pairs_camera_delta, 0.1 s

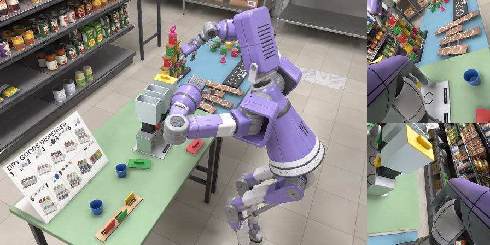R 13 -346 1911, -20 50 84, -88 28 -38, 38, tips 15 10 125, 15 83 126, 6 44 74, -10 40 66. L 40 -81 1704, -13 77 62, 6 63 -77, 50, tips 15 -2 124, 15 -91 125, 7 -44 74, -10 -40 66. Base. Camera 1248, 3 -78 -63

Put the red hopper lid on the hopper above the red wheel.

R: position x=+0 y=+0 z=+0 rotation rx=+0.0 ry=+0.1 rz=+0.0 grip=-1 thumb thumb_x=-1 thumb_y=+0 thumb_z=+0 index index_x=+0 index_y=+0 index_z=+0 middle middle_x=+0 middle_y=+0 middle_z=+0 ring ring_x=+0 ring_y=+0 ring_z=-1 | L: position x=+9 y=+56 z=+20 rotation rx=-0.9 ry=+10.5 rz=+6.0 grip=-1 thumb thumb_x=-1 thumb_y=+0 thumb_z=+0 index index_x=+0 index_y=+0 index_z=+0 middle middle_x=+0 middle_y=+0 middle_z=+0 ring ring_x=+0 ring_y=+0 ring_z=+0
